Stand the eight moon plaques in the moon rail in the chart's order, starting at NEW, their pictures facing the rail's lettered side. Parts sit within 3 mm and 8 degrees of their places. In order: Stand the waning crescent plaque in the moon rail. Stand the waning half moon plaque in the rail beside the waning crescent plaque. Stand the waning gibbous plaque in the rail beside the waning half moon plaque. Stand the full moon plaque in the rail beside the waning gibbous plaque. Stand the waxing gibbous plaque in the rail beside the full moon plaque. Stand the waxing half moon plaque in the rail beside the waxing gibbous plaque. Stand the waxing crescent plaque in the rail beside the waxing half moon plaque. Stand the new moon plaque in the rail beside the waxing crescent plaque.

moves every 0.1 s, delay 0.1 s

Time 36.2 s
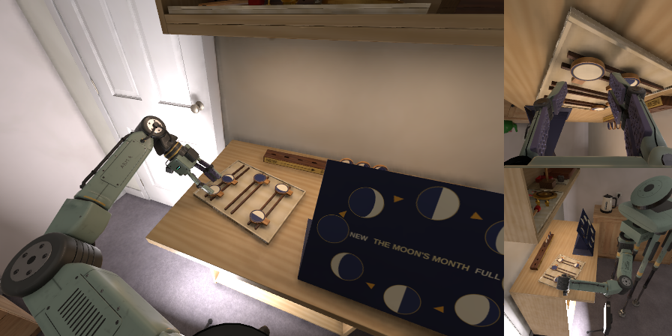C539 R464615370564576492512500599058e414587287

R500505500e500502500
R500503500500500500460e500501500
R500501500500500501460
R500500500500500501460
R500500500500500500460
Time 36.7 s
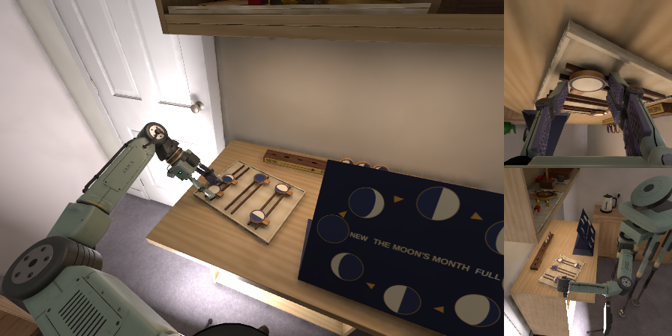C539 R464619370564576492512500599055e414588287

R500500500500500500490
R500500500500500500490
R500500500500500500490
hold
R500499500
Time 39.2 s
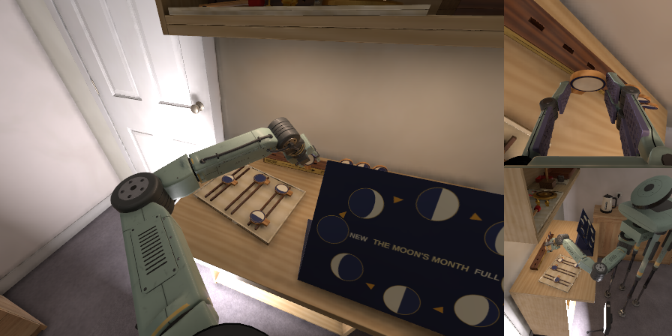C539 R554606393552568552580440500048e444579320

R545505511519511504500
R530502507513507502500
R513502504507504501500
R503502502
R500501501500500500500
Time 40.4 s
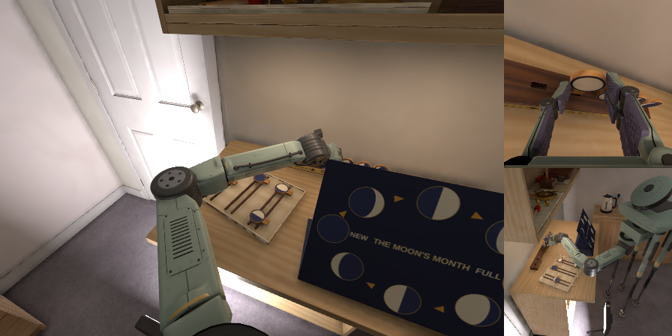C539 R575608398557556560581450469048e456581327

R500505500
R500505500
hold
hold
hold
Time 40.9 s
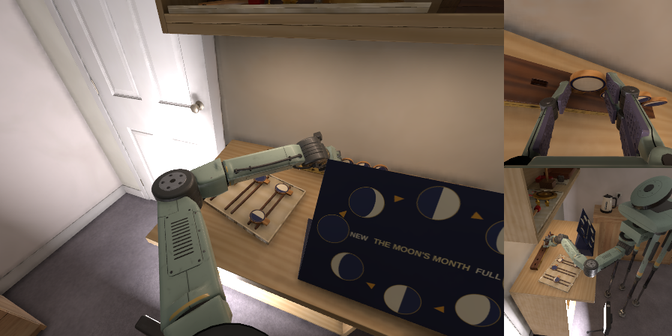C539 R575611398557556560581450469048e456583327

R500502500
R500503500
R500504500
R500503500500500500510
R500502500500500500506
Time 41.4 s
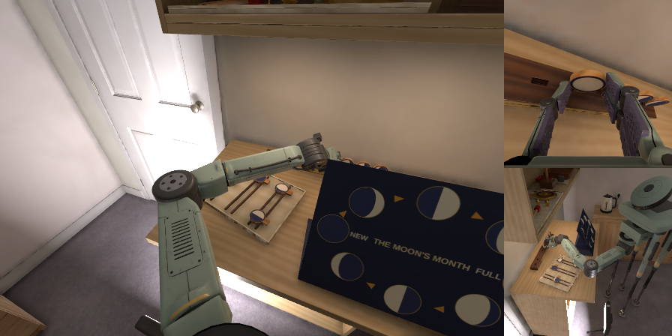C539 R575612398557556560581450469048e456583327

hold
R500502500500499500500
R499501499
R497498497500500500500
R494494494
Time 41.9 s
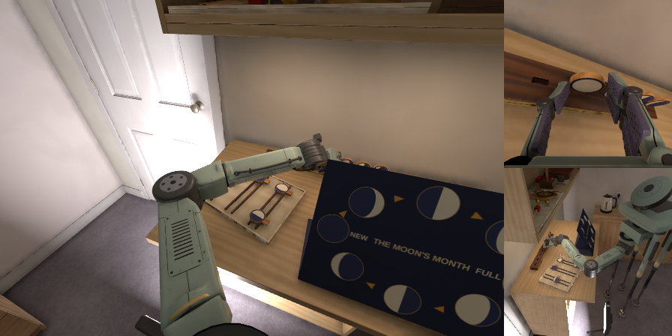C539 R574612398557555561581450469054e456584327

R491489490
R487488487498499499504
R481493487488493496500e486492493
R475500488478486493500e487493494
R470503486471482491500
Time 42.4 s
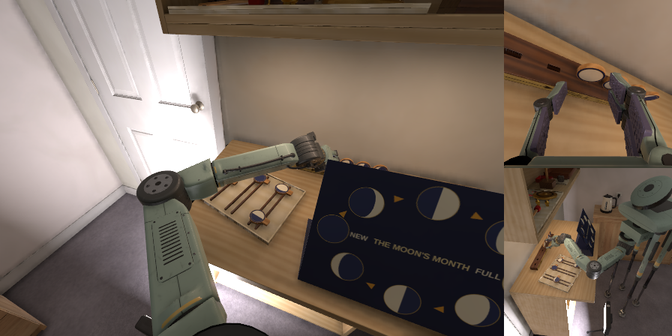C539 R567608392555560558581444481058e450582324

R466504485466479490500
R465503484464479490500
R466503484464479490500e487501492
R465503483464478490500e487503491
R465503483465479490500e488506491
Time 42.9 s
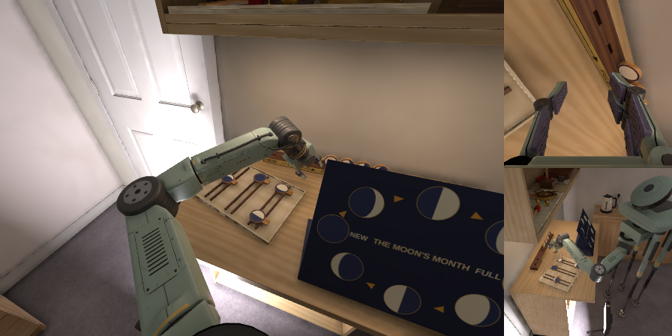C539 R549610384550579535564439547058e443581319

R465503483464478490500e486508489
R465503483463478490500e487511489
R465502484463479490500e486511488
R468502485466481491500e486510487
R474501488472484492500
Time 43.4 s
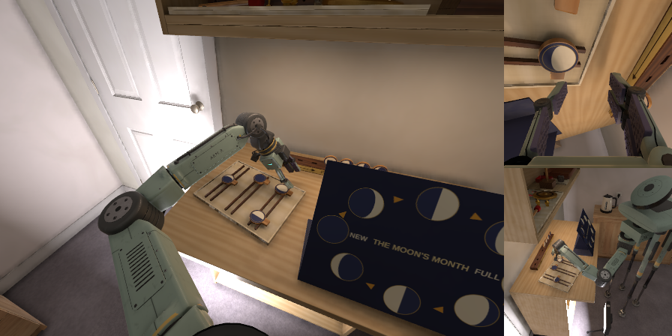C539 R531611375558581502527478594058e435586313

R483500491481489495500
R492501495490495498500
R497501499
hold
R500500501500500500500
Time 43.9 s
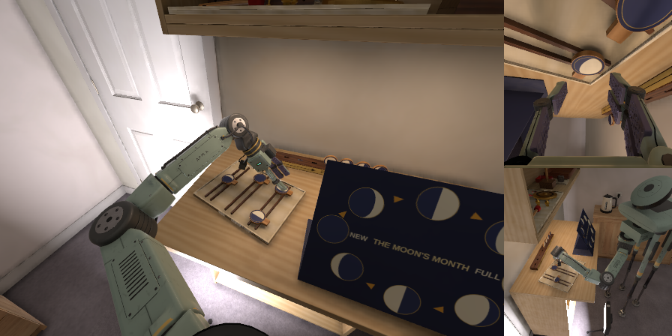C539 R525611371564577492513500599058e431590309

hold
hold
R500510499
R499519499500499500500
R499518500
R500512500
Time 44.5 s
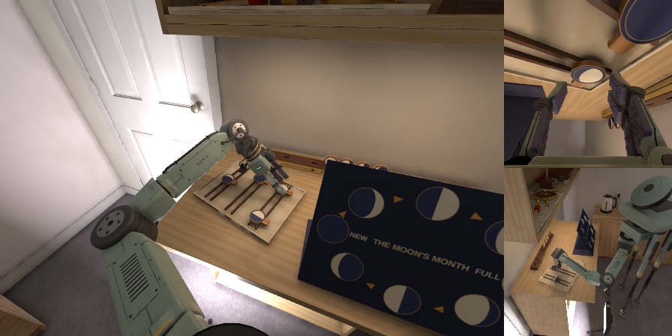C539 R524616371564577492512500599058e431593308

R501506500e499500499
R500503500500500500460
R499501500500500500460
R500500500500500500460
R500500500500500500460
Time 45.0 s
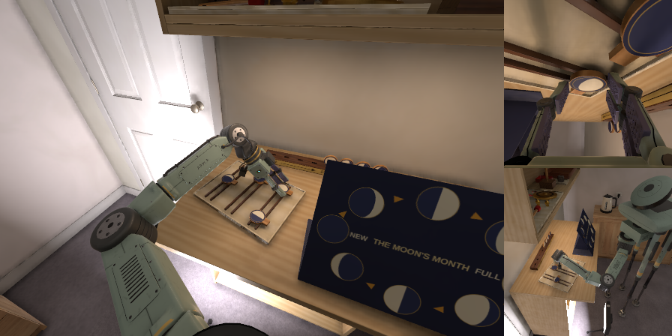C539 R524619371564576492512500599050e431594308

R500500500500500500490
R500500500500500500490
R500500500500500500490
hold
R500499500
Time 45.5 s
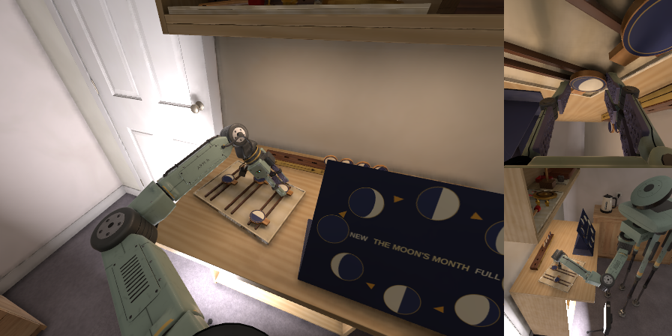C539 R524619371564576492512500599048e431594308

R500493500
R501486501502501501500
R505480504510506503500
R510477508518511505500e506479509
R516482513525515507500e507480509
